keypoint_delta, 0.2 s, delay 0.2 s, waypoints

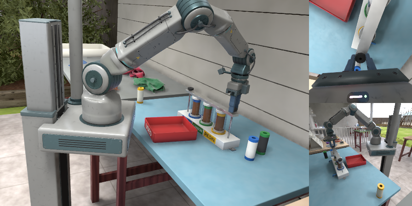R 366 377 1049, -1 100 0, 66 0 76, 31. Base. Camera 557, 3 34 94, 100 -7 0

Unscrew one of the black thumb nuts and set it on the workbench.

R500499499543499495458499508 B500500499
